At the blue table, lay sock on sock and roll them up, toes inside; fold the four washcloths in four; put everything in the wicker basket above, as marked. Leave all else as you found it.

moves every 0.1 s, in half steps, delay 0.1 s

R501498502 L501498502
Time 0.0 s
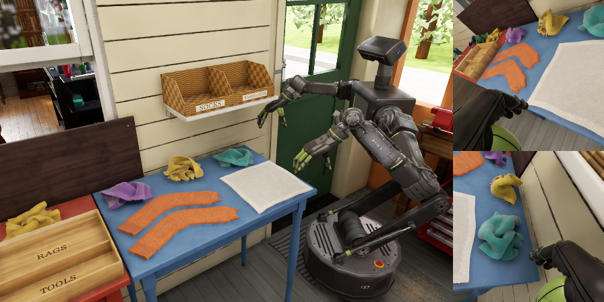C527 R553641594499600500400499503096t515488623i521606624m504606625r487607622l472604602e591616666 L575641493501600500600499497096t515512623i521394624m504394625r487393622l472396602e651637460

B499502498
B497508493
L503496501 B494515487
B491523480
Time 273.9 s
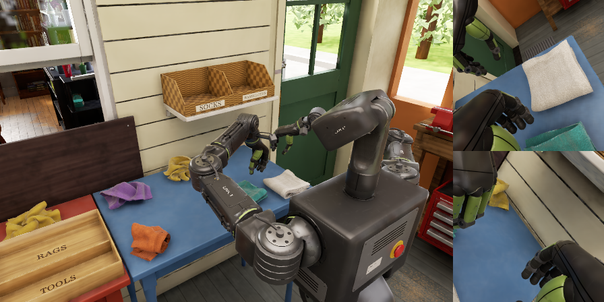C527 R555653554485598514412480543030t515524625i521569625m504570625r487570622l472572609e649624503 L527655513480597486436477426045t515483624i521424625m504423625r487423622l473421609e482612439

R456522521517472489500 L454476458519482507500
R458520520517470489500 L456478457519480507500
R458518520516472492500 L457482459518480510500
R458520520516474495500 L459488458518482517500
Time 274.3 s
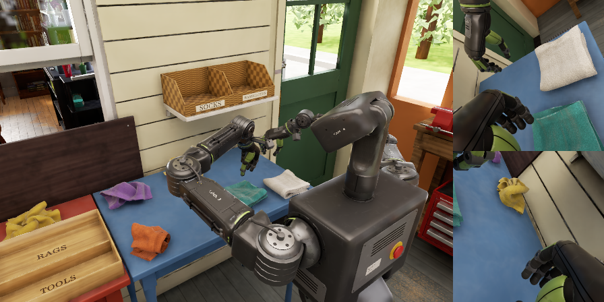C527 R546659559490597523403485521030t515524625i521569625m504570625r487570622l472572609e638627507 L517651505477597496449485415045t515483624i521424625m504423625r487423622l473421609e469607427

R457520518516474495500 L459492458518482521500
R459518517517474496500e449508509 L459490458518482521500
R459516517515476498500e452502507 L460492456517482523500
R458514515515476498500e448508505 L461494458518480524500
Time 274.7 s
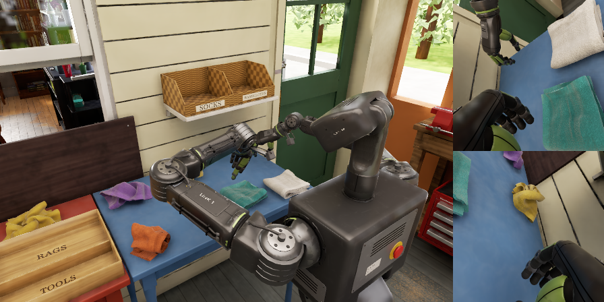C527 R536664564488594532401488499030t515524625i521569625m504570625r487570622l472572609e627629509 L508649497463593506463491408045t515483624i521424625m504423625r487423622l473421609e462603418

R463512512512478497500e449512502 L465498463516482521500
R469508508511480498500e456504502 L471494469514486517500
R477506505509486499500e471502499 L479498475510490512500
R485500502506492498500e477506498 L486498483505494508500
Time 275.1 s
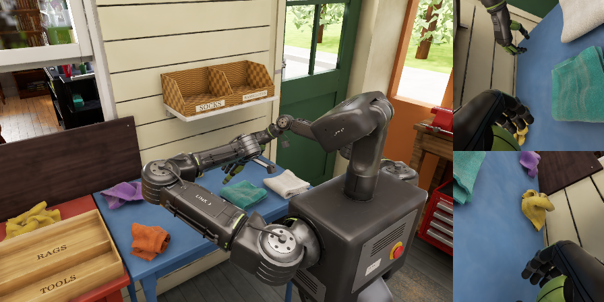C527 R528667567484591537402490482030t515524625i521569625m504570625r487570622l472572609e617630510 L499648489448585511476498403045t515483624i521424625m504423625r487423622l473421609e459601413

Re487504499
R499500498 L498498497
R502498499501500502500 L501500497500500500500
hold
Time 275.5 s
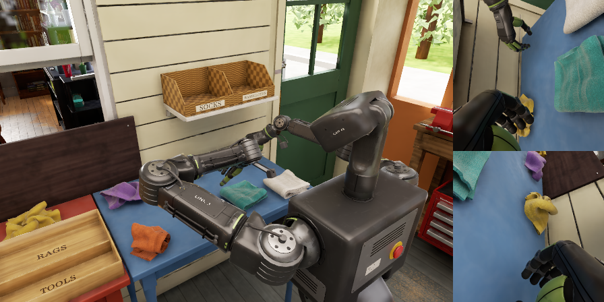C527 R526668568483591539403492478030t515524625i521569625m504570625r487570622l472572609e614631510 L497648487444582512479500402045t515483624i521424625m504423625r487423622l473421609e458600411

B500501500
B504507500
B511518500
B519531499
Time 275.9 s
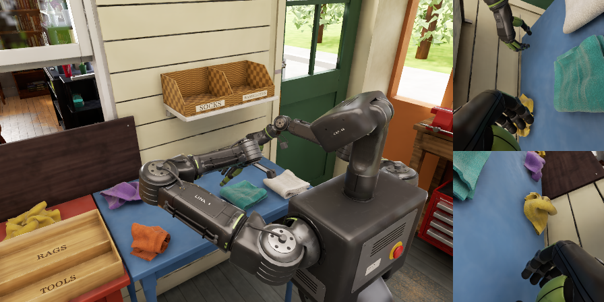C527 R525667568482590539403491478030t515524625i521569625m504570625r487570622l472572609e613631510 L497648487444582512479500402045t515483624i521424625m504423625r487423622l473421609e457600411

B526541499
B529548499
B530549499
B529547499
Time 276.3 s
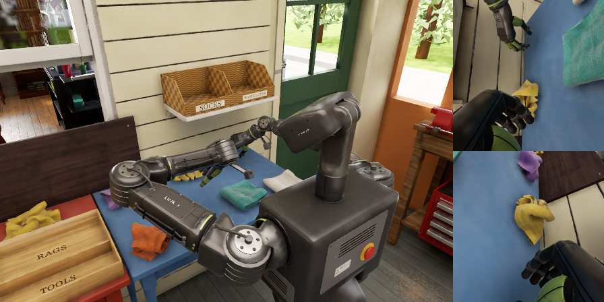C527 R502668567483590539403491478030t515524625i521569625m504570625r487570622l472572609e587631509 L473648487445583512479500402045t515483624i521424625m504423625r487423622l473421609e431601411

B525540499
B519530499
B511518500
hold
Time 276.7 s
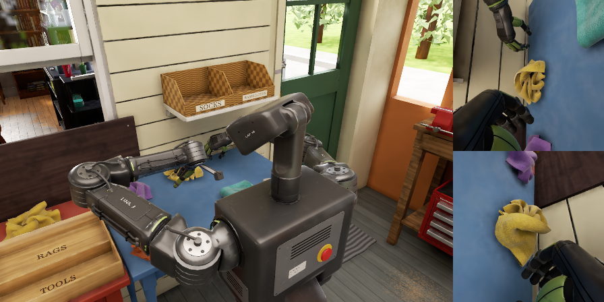C527 R483668567483590539403491478030t515524625i521569625m504570625r487570622l472572609e572631508 L454648486445583512478500402045t515483624i521424625m504423625r487423622l473421609e415600411

hold
hold
hold
hold
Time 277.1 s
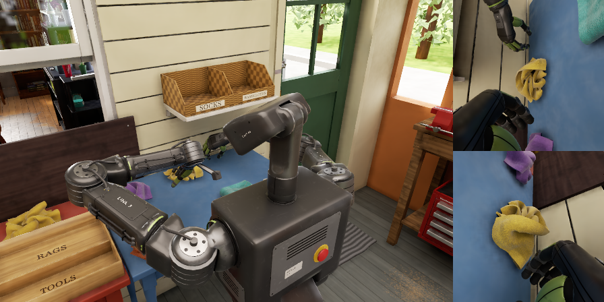C527 R485667567483590539403491478030t515524625i521569625m504570625r487570622l472572609e572631508 L456647486444582512478500402045t515483624i521424625m504423625r487423622l473421609e415600411

hold
hold
hold
hold
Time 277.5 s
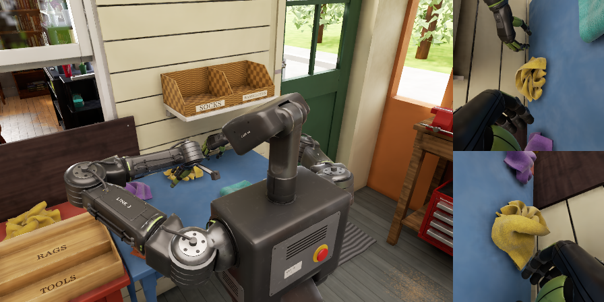C527 R483668567483590539403491478030t515524625i521569625m504570625r487570622l472572609e572631508 L454648486445582512478500402045t515483624i521424625m504423625r487423622l473421609e415600411

hold
R496500498t500502500r500496500l500497500
R490502499t501509498i500497499m500498499
R483504499498500501500t500503500i500497500m500496500
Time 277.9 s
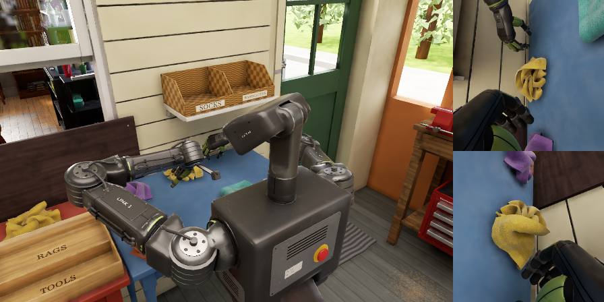C527 R483668567483590539403491478030t515525625i521569625m504570625r487569622l472571609e571631508 L455648486445582512478500402045t515483624i521424625m504423625r487423622l473421609e415600411

R478508500t501507498i500497499m500498499
R473510498499500503500t500498501i500499501m500498501
R471510499499500503500t500505499i500498500m500499500
R473510498499500503500t499497501i500500501
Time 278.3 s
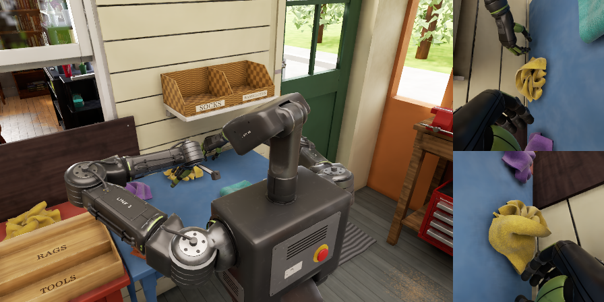C527 R478670568481591538403489478021t515530624i521566625m504566625r487566622l472569609e564632508 L455648486445582512478500402045t515483624i521424625m504423625r487423622l473421609e415600411

R472510497499498503500
R472508497498498501500
R472508494497500502500
R474508493t500499500
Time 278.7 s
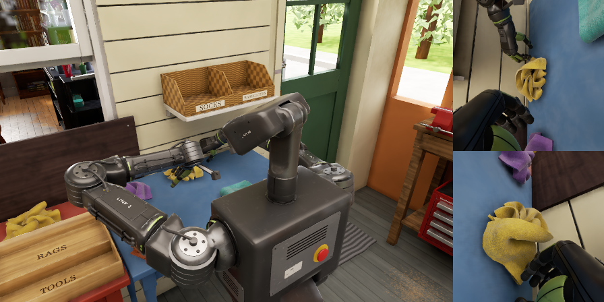C527 R472673567480591537403488477022t515529624i521566626m504566625r487566622l472569609e559633507 L455648486445582512478500402045t515483624i521424625m504423625r487423622l473421609e415600411

R477508493
R482504495500500500500
R488502496
hold
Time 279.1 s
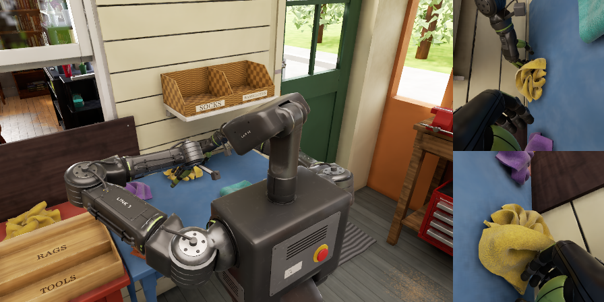C527 R467675567479591535403487478023t515528624i521566626m504566625r487566622l472569609e553634505 L455648486445582512478500402045t515483624i521424625m504423625r487423622l473421609e415600411

hold
hold
hold
R503498498t500496500i500503500m500504501r500504500l501503500 L497500502t500493500i500506500m500506500r500507499l500507500
R506496498501500502500 L493502507500502500500t500497500i500501500m500501500r500506499l500506500
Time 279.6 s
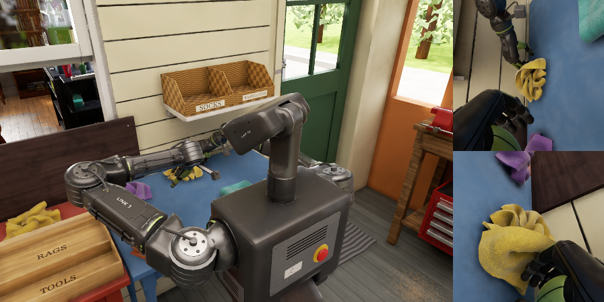C527 R466675566479591536403487478023t515528624i521566626m504566625r487566622l472569609e553634505 L455648486445582512478500402044t515483624i521424625m504424625r487423622l473421609e415600411

R509496499503500501500m500503500l500502500 L490504514502506499500t501487498i500506499m500503499r500506500l500506500
R513498501503500501500 L487506520502508499500t500496500i500505500m500505500r500505500l500505500
R520498502506500501500 L479508527502510499500i500504500m500504500r500505500l500505500
R523496499507502500500 L475510535503512498500t499499501i500503500m500504500r500504500l500504500
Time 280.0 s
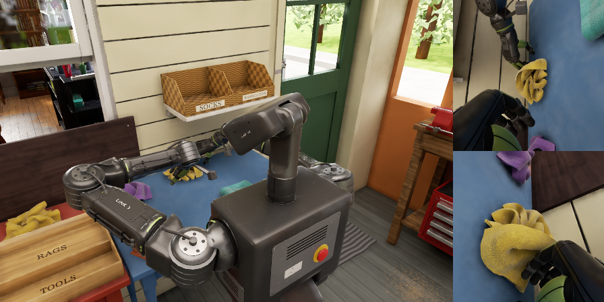C527 R468675567479591537403487478030t514524624i521569626m504569625r487570622l472572609e555634506 L452649490446583515475501403029t516473623i521430625m504428625r487430622l473428609e414602410

R528494496507502500500 L471512540503514498500i500504500m500505500
R532494494508500502500 L467516545503514498500t500497500
R534494490508500502500 L465516549504516495500t501489497i500505499m500502499
R533492488507502500500e550496504 L464516551504516495500t500499500i500499500m500499500e497516502
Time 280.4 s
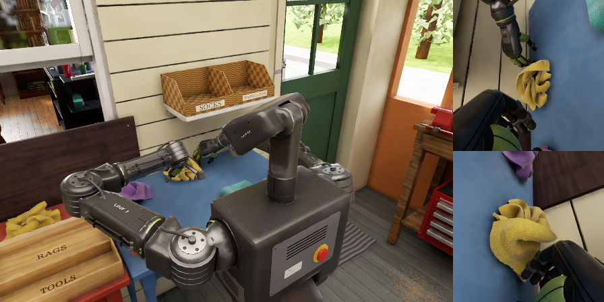C527 R474674567479588542403487478030t514524624i521569626m504570625r487570622l472572609e565636507 L446652499449583521466503406023t515473624i521434625m504434625r487434622l473432609e412607409

R535490485507504500500 L465516553505516497500t500493498i500504499m500502500
R536488482506506498500 L468516554502518496500t501487496i500507498m500505499
R540488477505508497500 L470516557502518496500t500503501i500498501m500499501
R543484470506510498500 L472516563504516495500i500496502m500499501
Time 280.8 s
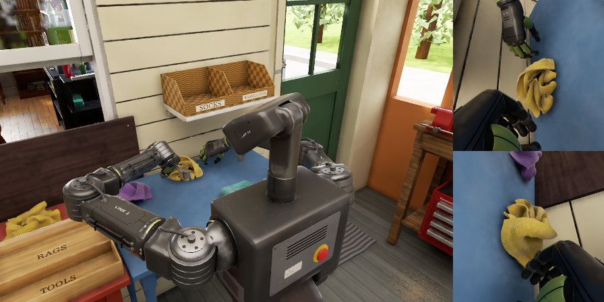C527 R482673565480585548403488480030t514524624i521569626m504570625r487570622l472572609e577635508 L439657512455585529454506411010t516463622i521439624m504437624r487434622l473432609e412610410

R546482464506510498500 L476518563504516495500t499510503m500498501
R544480460505510497500 L479516561504516495500i500499500
R540478458505510497500 L481516555504518495500
R538476455505510497500 L483516551503516493500t500501500
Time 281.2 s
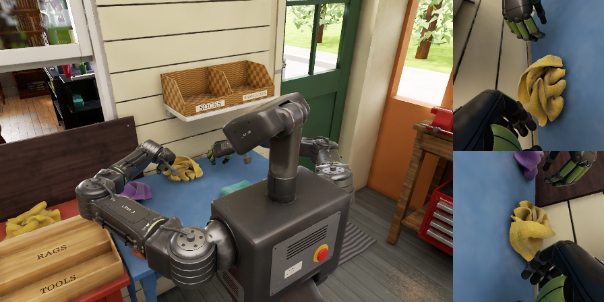C527 R491669558485583553401491487030t514524624i521569626m504570625r487570622l472572609e590632506 L434661526462585536444510418020t515470624i521435626m504435625r487434622l473432609e416615417

R532476453504512495500 L486514545502512496500
R526474452501516494500 L490514540502508499500
R524470449500518496500 L490514537503506501500
R523466447500518496500 L491514534503506501500
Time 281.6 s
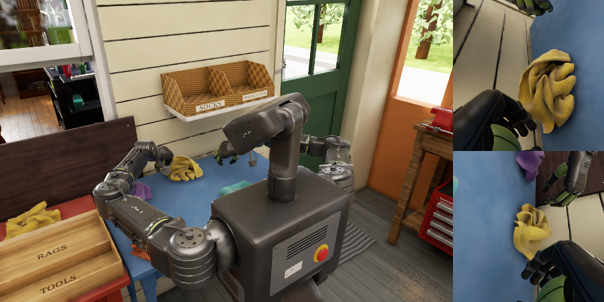C527 R499664549493582557400494496030t515524624i521569626m504570625r487570622l472572609e599630504 L431665537469586540437513423021t515471624i521435625m504435625r487434622l473432609e423622426

R520466447498518494500 L493512530
R517464449498518494500e499478503 L496512527500504500500
R514466451500516496500 L498510523500504500500
R511468455500514496500 L499508517503504501500
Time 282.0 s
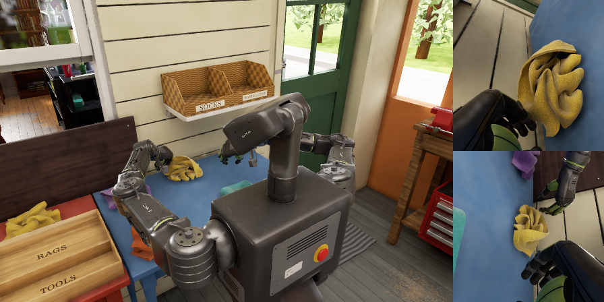C527 R504657538503582557401497510030t515524624i521569626m504570625r487570622l472572609e601627504 L429668545471586541434513426021t515471624i521435625m504435625r487434622l473432609e433626434

R507474460500512496500 L500506512
R505478466501508497500 L502504506500502500500
R504484476499506498500 L502502503
R502488485499504498500 L502500499
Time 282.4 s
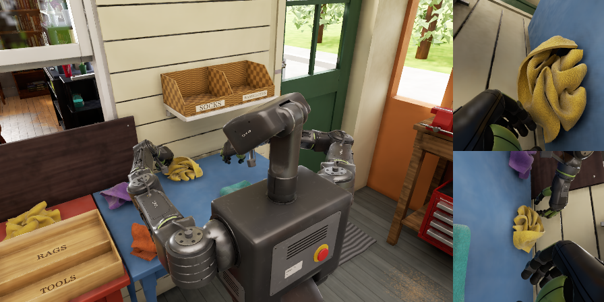C527 R507651529510582556402499520030t515524624i521569626m504570625r487570622l472572609e599624505 L429670549472586543433514428021t515471624i521435625m504435625r487434622l473432609e444626440

R499492491 L501498497
hold
hold
hold
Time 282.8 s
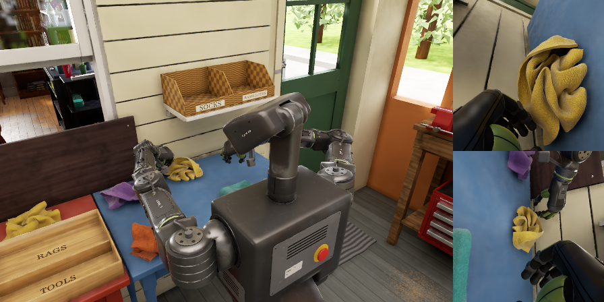C527 R507650528512582556402500521030t515524624i521569626m504570625r487570622l472572609e598624505 L430670549472586543432514428021t515471624i521435625m504435625r487434622l473432609e444626441

hold
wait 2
L500496493
hold
hold
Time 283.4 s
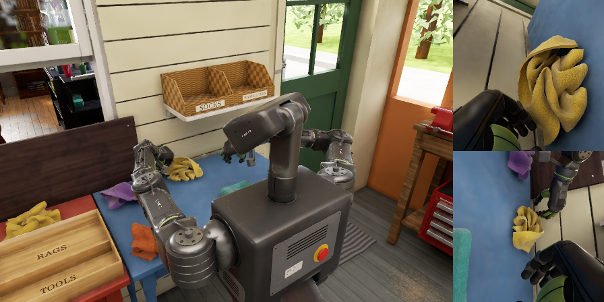C527 R507650528512582556402500521030t515524624i521569626m504570625r487570622l472572609e598624505 L429670549472586543433514427021t515471624i521435625m504435625r487434622l473432609e443626440

hold
L502504499502498503500
L500512504503496505500
L500518507504496507500
